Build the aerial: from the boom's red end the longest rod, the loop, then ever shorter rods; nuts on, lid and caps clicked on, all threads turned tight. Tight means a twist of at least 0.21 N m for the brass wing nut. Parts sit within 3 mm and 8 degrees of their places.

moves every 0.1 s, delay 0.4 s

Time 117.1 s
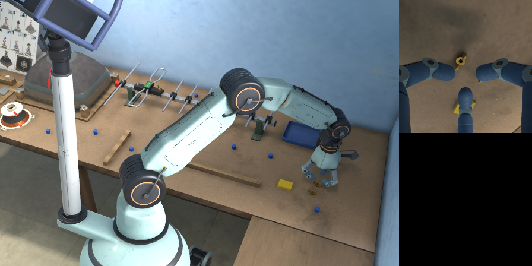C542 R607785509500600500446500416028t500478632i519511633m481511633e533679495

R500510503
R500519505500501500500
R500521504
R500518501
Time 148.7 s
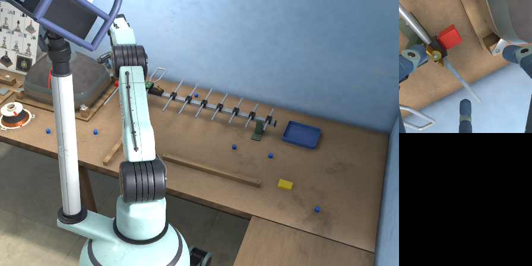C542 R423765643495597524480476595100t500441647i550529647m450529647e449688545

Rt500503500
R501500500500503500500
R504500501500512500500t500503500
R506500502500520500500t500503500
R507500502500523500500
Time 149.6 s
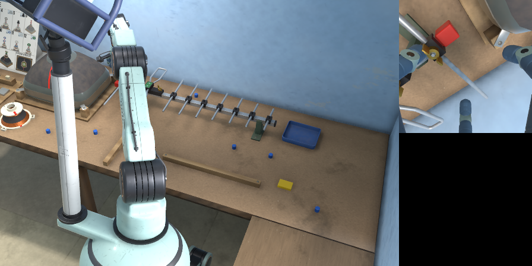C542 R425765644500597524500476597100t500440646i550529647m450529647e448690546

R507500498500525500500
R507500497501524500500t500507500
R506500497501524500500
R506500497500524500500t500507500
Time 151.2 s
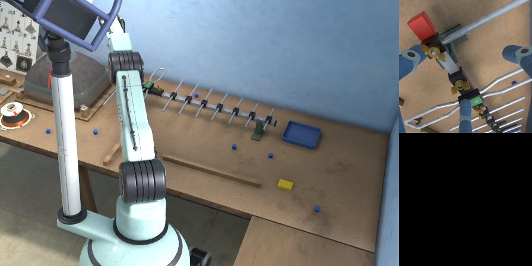C542 R435765634524597503596476515100t500442646i550529647m450529647e445697549

hold
R504500506t500505500
hold
hold
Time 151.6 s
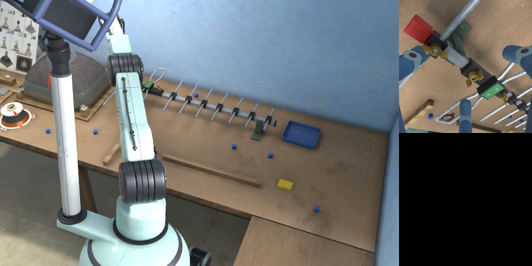C542 R434765630524597495596476486098t500444646i550529647m450529647e444700550

R503495500t500504500
R502490495502501499500
R502486495502487500500t500503500
R501486498501470500500t500499500
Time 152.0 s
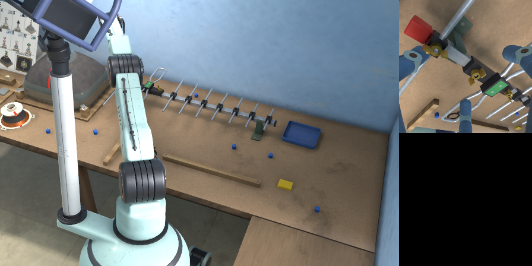C542 R434765630523597494596476485098t500444646i550529647m450529647e444700550

R503490502500461500500t500496500
R505496506500457500500t500495500
R506499507501456500500
R506499506501455500500
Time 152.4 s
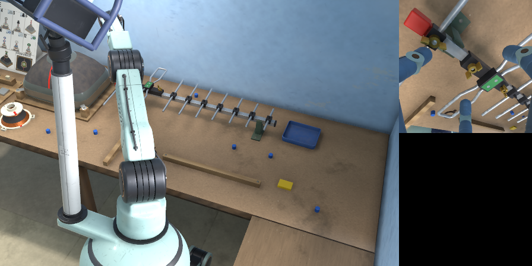C542 R435761629524597498597476493096t500447647i550529647m450529647e445692547

R506499506500455500500
R507500507500456500500
R507500508500455500500
R507500509500455500500
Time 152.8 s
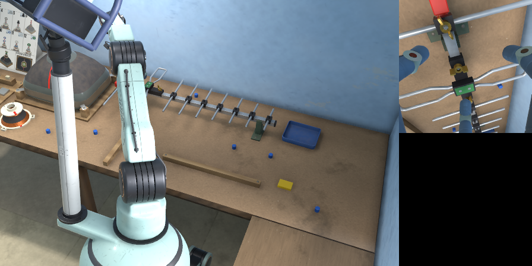C542 R437759631519597515577476559099t500442647i550529647m450529647e451679540

R508500510500456500500
R508500510500460500500
R505500507501475501500
hold
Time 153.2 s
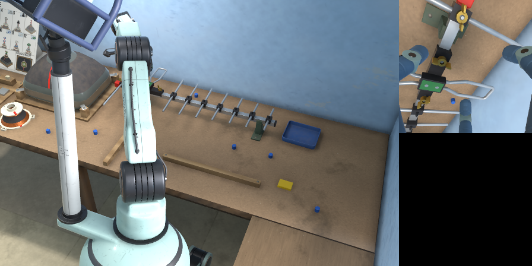C542 R439758635506597523522476594099t500442647i550529647m450529647e456676538

R500499500500499500500
hold
hold
R500506499
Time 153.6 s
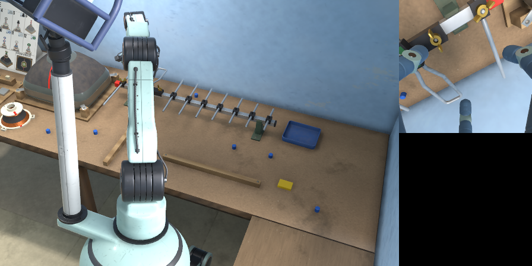C542 R442759638494597524478476594099t500442647i550529647m450529647e459677539

R500512499
R500512500
R499509499
R492505496
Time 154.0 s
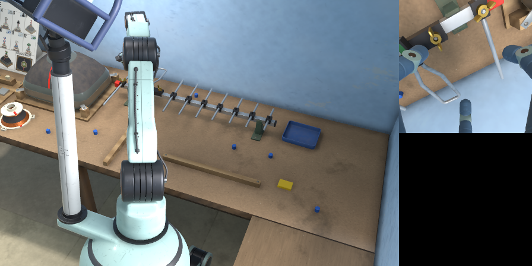C542 R442758638494597523477476594099t500442647i550529647m450529647e459677540

R484502495
R482500500
R483500509
R490501516
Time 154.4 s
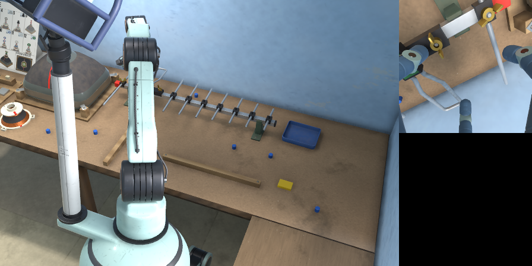C542 R442763638494597523477476594099t500442647i550529647m450529647e459678540

R499501519t500503500
R509500517
R517500511t500505501
R521500501t500505501
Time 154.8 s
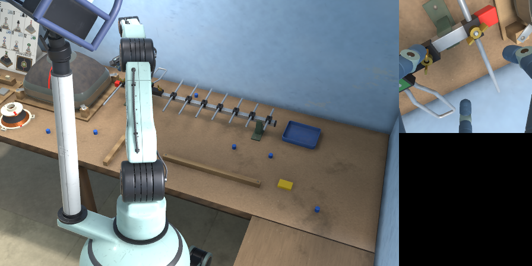C542 R435763638494597523477476594101t500440646i550529647m450529647e456680541

R518500491
R510501483
R501501480t500497500
R491500484t500495499
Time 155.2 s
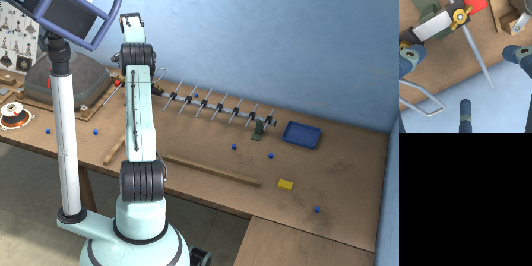C542 R437764645494597523478476595100t500442646i550529647m450529647e456687546

R484500490t500494499
R481501500t500494499
R482500510
R490500517
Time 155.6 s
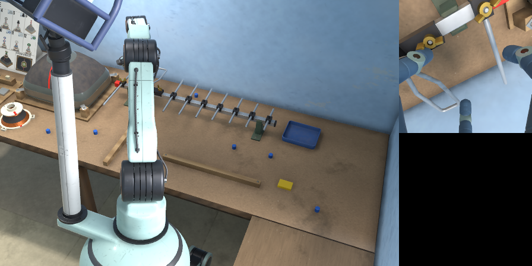C542 R441764638494597524478476594096t500447647i550529647m450529647e459678540

R499500519
R509500516t500504501
R518501511t500506501
R523501501t500507501
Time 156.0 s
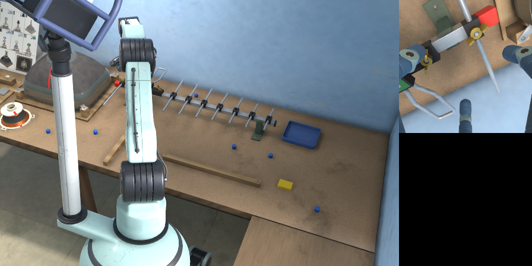C542 R434764639494597523477476594102t500438646i550529647m450529647e455682543

R519500491
R509500483
R500500480t500497500
R490500484
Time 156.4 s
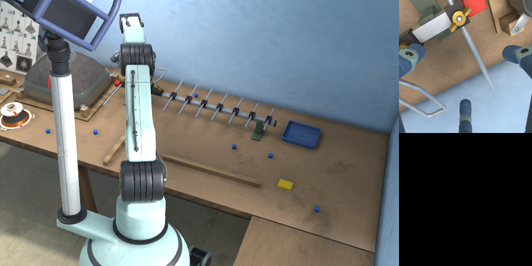C542 R438764645494597523478476595099t500442647i550529647m450529647e457686545

R483500491t500495500
R481501501t500495499
R482500511
R491501517
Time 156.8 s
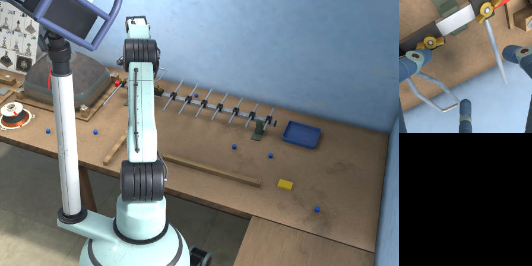C542 R442764639494597524478476594096t500447647i550529647m450529647e459679541

R500500520
R510500516t500504501
R518501510t500506501
R523501500t500506501
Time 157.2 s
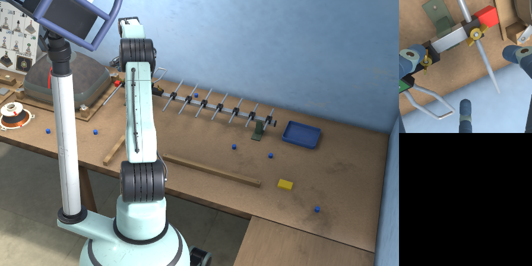C542 R434764639494597523477476594102t500438646i550529647m450529647e455683543

R518500490
R509500482
R499500480t500497500
R489500485t500496500
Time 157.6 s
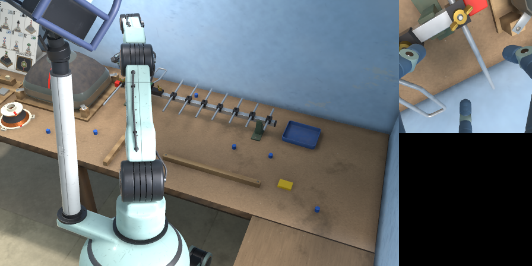C542 R438764645494597523478476595099t500443647i550529647m450529647e457686545

R482500492t500495500
R481501502t500495499
R483500511
R492501517
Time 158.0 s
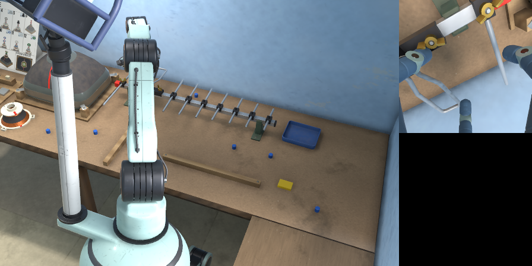C542 R442764639494597524478476594096t500446647i550529647m450529647e459679541

R501500520t500503500
R511500516t500505501
R519500509t500506501
R522501499t500505501
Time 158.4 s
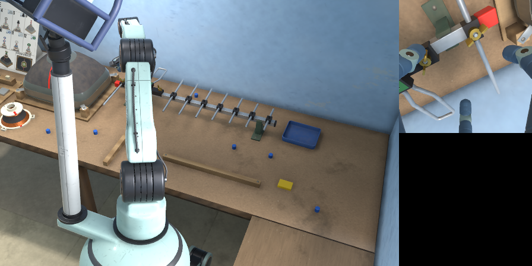C542 R434764639494597523477476594102t500437646i550529647m450529647e455683543

R517501489t500502500
R508500482
R499500480t500497500
R489500485t500496500
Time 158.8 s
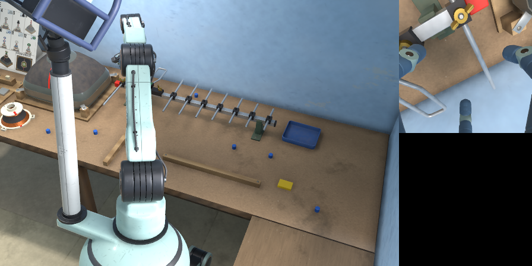C542 R437764645494597523478476595100t500442646i550529647m450529647e456687546

R484500492t500495500
R492501497t500495500
R501500500
R503500502
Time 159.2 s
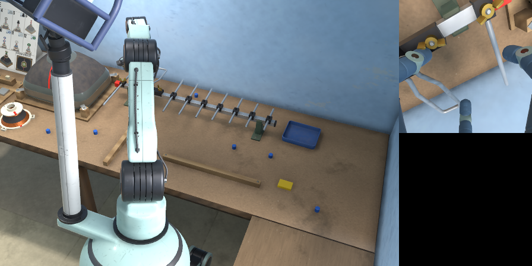C542 R441764638494597524478476594096t500446647i550529647m450529647e459679541

R500500503
Rt500501500
hold
Rt500502500
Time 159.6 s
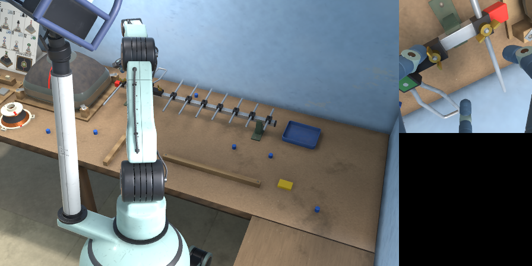C542 R438765636494597523477476594100t500441647i550529647m450529647e458678540

hold
R500501501500502500500t500502500
R504500502500510500500
R507500502500518500500
R508500502500523500500t500503500
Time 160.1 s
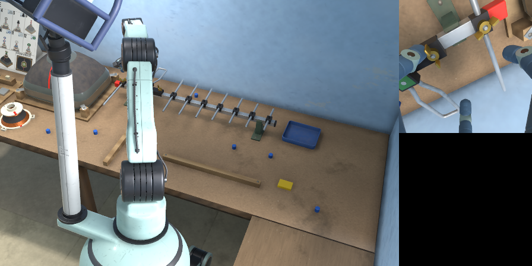C542 R439765637494597523477476594100t500441647i550529647m450529647e458678540

R508500501500524500500
R507500500500523500500
R507500500500523500500t500504500
R506500499500523500500
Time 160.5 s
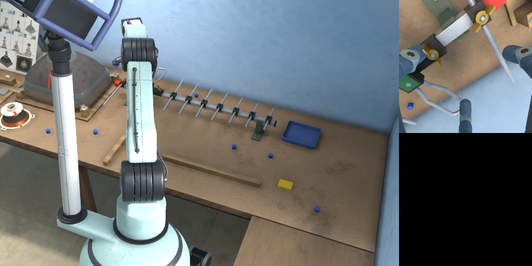C542 R441765638499597524495476597100t500440647i550529647m450529647e458679540

R506500498500524500500t500505500
R507500498500524500500
R507500497500524500500t500505500
R506500497501524500500
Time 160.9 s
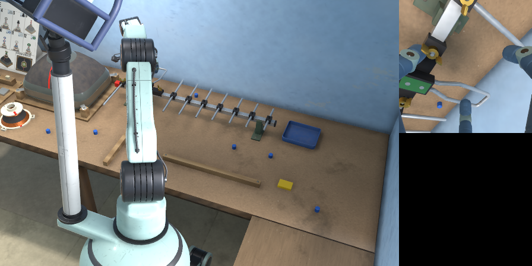C542 R445765637507597523529476593101t500440646i550529647m450529647e457679541

R505500497501524500500t500506500
R505500496500524500500
R505500496500524500500
R504500496501524500500t500506500
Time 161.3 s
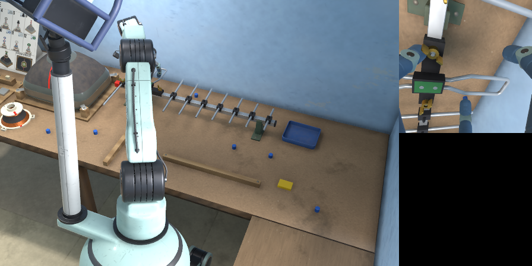C542 R448765635515597518562476575100t500440646i550529647m450529647e456680541

R504500496501524500500t500507500
R503500496500525500500
R503500496500525500500
R502499496501525500500
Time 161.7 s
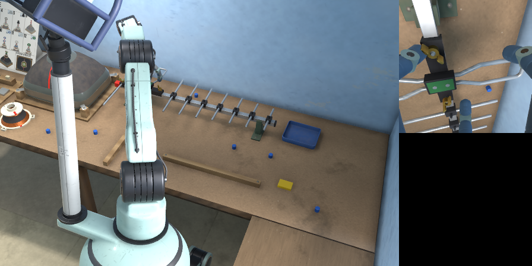C542 R450765632520597512582476553100t500441646i550529647m450529647e456681542

R502499496501525500500t500507501
R501500496501526500500
R501500497501526500500t500507501
R501500497501526499500
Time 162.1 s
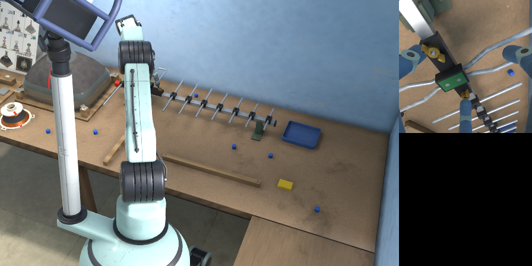C542 R452765628523597504594476523100t500441646i550529647m450529647e455683543

R501500498501524499500
R502500501501516500500t500506500
R504500504501508500500
hold
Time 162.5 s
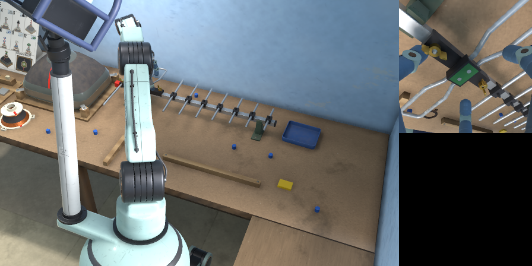C542 R451765624524597495596476485099t500443647i550529647m450529647e454685544

R504500506t500504500
R504500505502505499500
R503500504502511499500
R502500502501517499500t500503500
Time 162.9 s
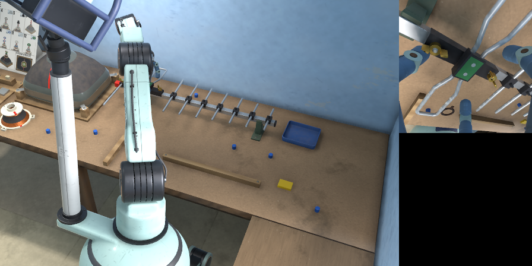C542 R450765622523597492594476475098t500444647i550529647m450529647e454685544

R502500501501520499500
R502500501501520499500
R502500501501520499500
R503500502502520499500t500502500
R504501504502514500500t500502499
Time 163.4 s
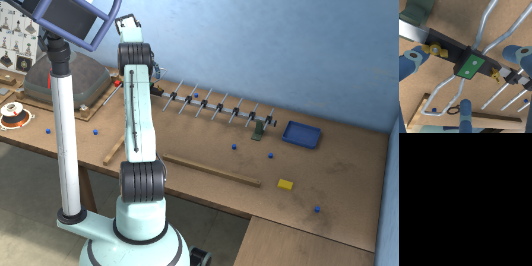C542 R450765621522597489589475463098t500444647i550529647m450529647e454686545

R506500505501508499500t500501499
R507500506501506499500
hold
R507498506t500500501
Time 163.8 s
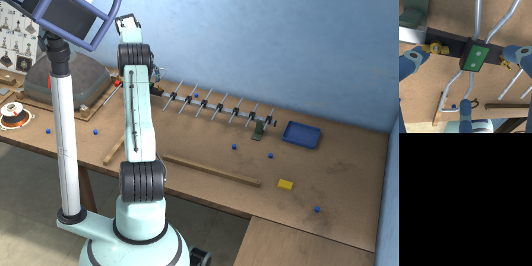C542 R448765619520597485580475445098t500444647i550529647m450529647e454686545

R503492501
R499483497
R499467497t500501500
R499455499501502500500t500498500
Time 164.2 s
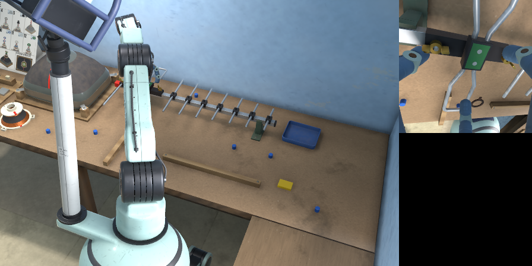C542 R448765618519597484578475443098t500444646i550529647m450529647e454687545

R502458501500496500500
R505467503500488500500
R507480505500475500500
R508490506500462500500
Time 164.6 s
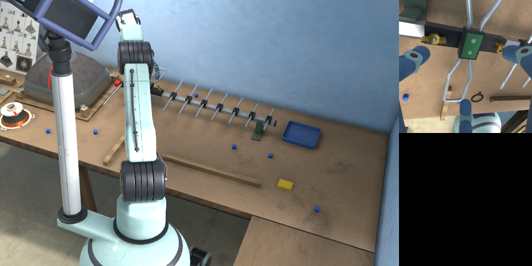C542 R448757618519597485576476440098t500444647i550529647m450529647e454683543

R508497506500456499500
R507500506501455500500
R506503505501455500500
R506505503501456500500
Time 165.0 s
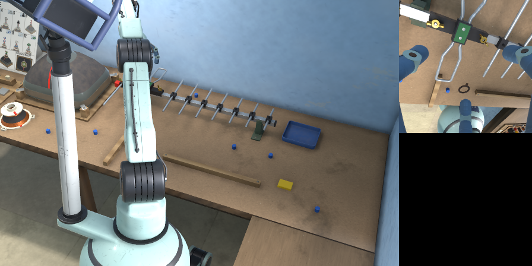C542 R450742620522597491590476464099t500442647i550529647m450529647e455678539

R505507502500455500500
R504508502500455500500
R503508502501455500500
R503508501501455500500
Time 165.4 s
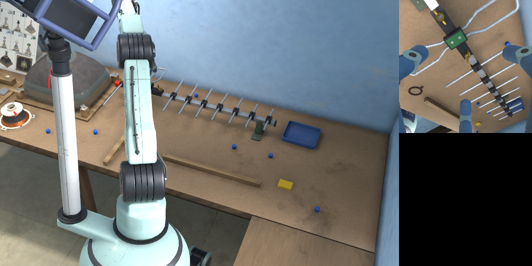C542 R453742622524597505595476521099t500442647i550529647m450529647e457671534

R503508500500456500500
R502508501500455500500
R502508502500455500500
R502509501500454500500
